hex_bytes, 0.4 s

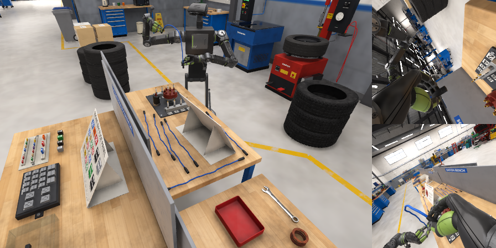R -205 368 1869, 86 44 -28, -30 -2 -95, 9, tips 15 33 125, 24 57 125, 6 58 126, -10 43 56, -22 42 51. L -21 620 1732, -72 11 -69, 69 -2 -72, 9, tips 15 -36 124, 24 -61 125, 7 -58 125, -10 -43 56, -22 -42 51. Base. Camera 1708, 0 59 81, 100 0 0

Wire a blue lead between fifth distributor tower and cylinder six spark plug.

805803808800800800FFF8008008008008008008008008008008008008008008008018087FE800800800FFF800800800800800800800800800800800800800800800BB7AF354E
